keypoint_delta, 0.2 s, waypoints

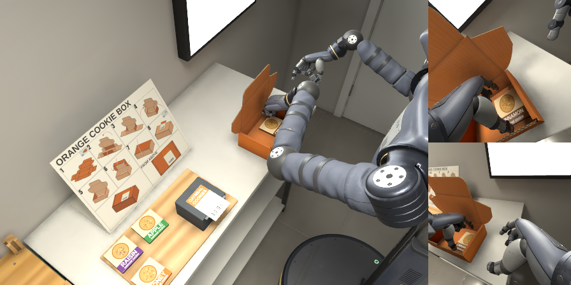R 326 988 1101, -34 76 -55, -85 0 52, 47, tips 15 4 124, 15 89 125, 6 44 74, -10 40 66, -21 39 60. L 213 1055 978, 1 100 0, 82 0 -57, 59, tips 15 3 125, 15 -97 126, 6 -45 63, -10 -43 56, -22 -42 51. Base. Camera 1962, -1 78 63, 100 2 0

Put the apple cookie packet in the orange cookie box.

R500500500496500502504500497t500500500i500500500m500500499r500500500l500500500 L498459487504500498496500503t500503500i500497499m500502507r500503505l501503504 B500500500
